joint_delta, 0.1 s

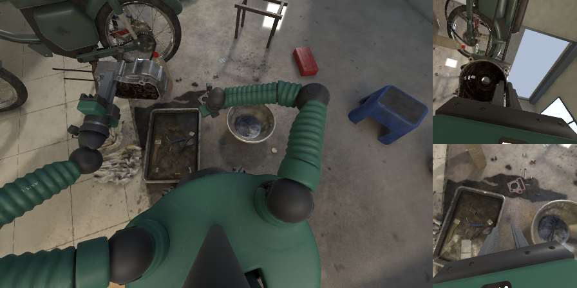R joints 44 86 72 110 68 -60 62, 555 -117 287, 35 7 -93, 20 -98 0, 34. L joints 88 57 84 145 154 44 51, 550 179 648, 94 -34 3, -2 4 100, 8. Torso joints 123. Base. Head -17 69. Camera 87 -15 1083, 34 -11 -93, -29 -96 0

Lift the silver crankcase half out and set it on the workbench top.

R495518481490474511508500 L491516490501490516499492 T519
